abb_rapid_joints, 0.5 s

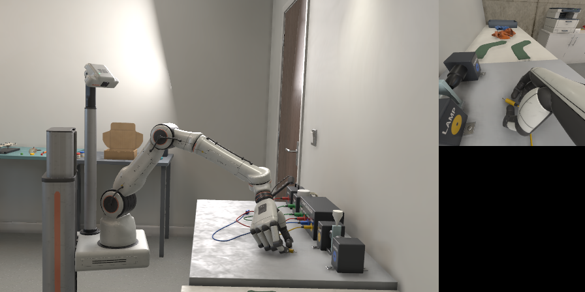R joints 33 30 85 -68 59 119, 610 -519 2, 44 -29 -85, -60 -80 -3, 9, tips 24 45 155, 25 88 157, 9 62 106, -14 57 94, -30 56 84. Torso joints 299. Base. Camera 13 -1872 507, 24 96 -11, 97 -24 3
MoveAbsJ [32.9,29.9,85.1,-67.8,58.9,119.3], vmax, fine, tool0;
g_MoveTo 9.3;
Set_thumb [24.4,44.6,154.8];
Set_index [25.1,88.4,156.5];
Set_middle [8.9,61.9,105.5];
Set_ring [-14.0,57.0,94.2];
Set_little [-29.9,55.6,84.4];
Set_torso [299.3];
Set_base [0.0,0.0,0.0];

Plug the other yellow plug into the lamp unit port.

MoveAbsJ [32.9,30.2,85.3,-68.0,58.6,119.8], vmax, fine, tool0;
g_MoveTo 4.5;
Set_thumb [24.7,49.7,154.6];
Set_index [25.4,84.1,156.8];
Set_middle [8.9,62.0,105.8];
Set_ring [-14.1,57.1,94.6];
Set_little [-29.5,55.6,84.4];
